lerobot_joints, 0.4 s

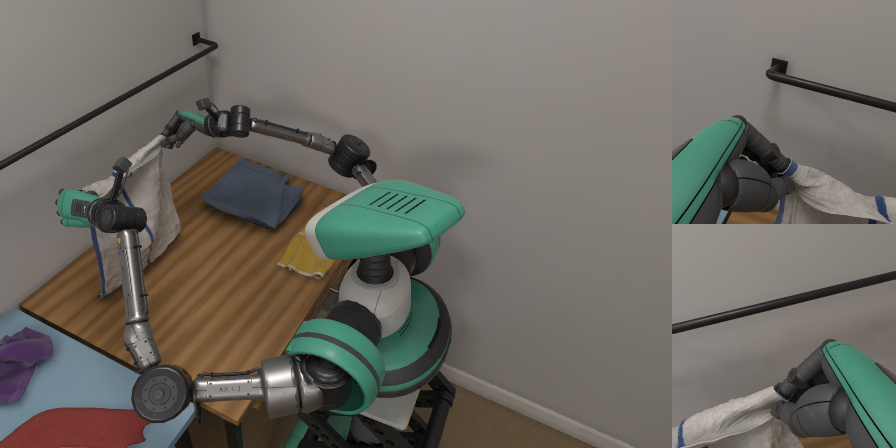R joints 108 43 -73 87 55 -59 95, 703 -135 1226, 52 58 -62, 82 -53 20, 0, tips 15 44 124, 22 52 126, 3 44 124, -12 47 121, -28 49 109. L joints 96 39 -56 88 46 -63 91, 704 129 1224, 54 -60 -60, -82 -52 -22, 0, tips 13 -46 123, 22 -52 126, 5 -51 125, -12 -47 122, -28 -49 109. Torso joints 218. Base. Camera -87 674 1952, 25 -69 -67, -91 -41 9
{"right_j1.pos": 108.3, "right_j2.pos": 42.5, "right_j3.pos": -72.6, "right_j4.pos": 86.7, "right_j5.pos": 54.7, "right_j6.pos": -58.9, "right_j7.pos": 95.5, "right_grip.pos": 0, "right_thumb_x.pos": 15.4, "right_thumb_y.pos": 44.0, "right_thumb_z.pos": 123.9, "right_index_x.pos": 22.0, "right_index_y.pos": 51.8, "right_index_z.pos": 126.1, "right_middle_x.pos": 3.0, "right_middle_y.pos": 44.5, "right_middle_z.pos": 124.0, "right_ring_x.pos": -12.4, "right_ring_y.pos": 47.2, "right_ring_z.pos": 121.5, "right_little_x.pos": -27.7, "right_little_y.pos": 49.0, "right_little_z.pos": 109.3, "left_j1.pos": 95.8, "left_j2.pos": 38.9, "left_j3.pos": -56.2, "left_j4.pos": 88.0, "left_j5.pos": 46.3, "left_j6.pos": -63.0, "left_j7.pos": 90.5, "left_grip.pos": 0, "left_thumb_x.pos": 13.1, "left_thumb_y.pos": -45.6, "left_thumb_z.pos": 123.4, "left_index_x.pos": 21.8, "left_index_y.pos": -51.9, "left_index_z.pos": 126.2, "left_middle_x.pos": 5.0, "left_middle_y.pos": -51.4, "left_middle_z.pos": 125.3, "left_ring_x.pos": -12.0, "left_ring_y.pos": -47.3, "left_ring_z.pos": 121.9, "left_little_x.pos": -27.9, "left_little_y.pos": -49.3, "left_little_z.pos": 108.9, "t1.pos": 217.6, "forward.pos": 0.0, "left.pos": 0.0, "turn_left.pos": 0.0}

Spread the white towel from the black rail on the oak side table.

{"right_j1.pos": 106.5, "right_j2.pos": 49.7, "right_j3.pos": -74.6, "right_j4.pos": 99.4, "right_j5.pos": 54.0, "right_j6.pos": -60.8, "right_j7.pos": 96.4, "right_grip.pos": 0, "right_thumb_x.pos": 19.5, "right_thumb_y.pos": 76.5, "right_thumb_z.pos": 106.0, "right_index_x.pos": 18.6, "right_index_y.pos": 29.7, "right_index_z.pos": 115.8, "right_middle_x.pos": 5.0, "right_middle_y.pos": 37.4, "right_middle_z.pos": 120.1, "right_ring_x.pos": -12.4, "right_ring_y.pos": 47.2, "right_ring_z.pos": 121.5, "right_little_x.pos": -27.5, "right_little_y.pos": 49.6, "right_little_z.pos": 109.3, "left_j1.pos": 91.3, "left_j2.pos": 45.7, "left_j3.pos": -56.6, "left_j4.pos": 100.3, "left_j5.pos": 46.5, "left_j6.pos": -65.2, "left_j7.pos": 90.6, "left_grip.pos": 0, "left_thumb_x.pos": 20.0, "left_thumb_y.pos": -77.5, "left_thumb_z.pos": 105.6, "left_index_x.pos": 18.2, "left_index_y.pos": -29.4, "left_index_z.pos": 115.0, "left_middle_x.pos": 5.0, "left_middle_y.pos": -41.2, "left_middle_z.pos": 119.9, "left_ring_x.pos": -12.0, "left_ring_y.pos": -47.3, "left_ring_z.pos": 121.9, "left_little_x.pos": -27.8, "left_little_y.pos": -49.3, "left_little_z.pos": 108.9, "t1.pos": 218.5, "forward.pos": 0.1, "left.pos": 0.0, "turn_left.pos": 0.0}
